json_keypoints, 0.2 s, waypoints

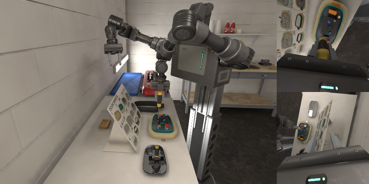R 552 -229 439, 14 51 -85, 97 -26 0, 46. L 354 -33 221, 1 1 -100, -82 58 0, 29. Base. Camera 987 677 625, -52 -78 -35, -83 55 0
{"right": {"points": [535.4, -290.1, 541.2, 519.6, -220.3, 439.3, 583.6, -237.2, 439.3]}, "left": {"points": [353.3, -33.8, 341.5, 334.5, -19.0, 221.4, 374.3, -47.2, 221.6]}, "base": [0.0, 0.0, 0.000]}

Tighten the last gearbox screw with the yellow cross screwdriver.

{"right": {"points": [536.0, -290.6, 540.3, 520.2, -220.7, 438.5, 584.3, -237.7, 438.5]}, "left": {"points": [354.0, -33.7, 341.3, 345.5, -33.1, 221.2, 365.5, -34.3, 221.5]}, "base": [-0.2, 0.0, 0.000]}
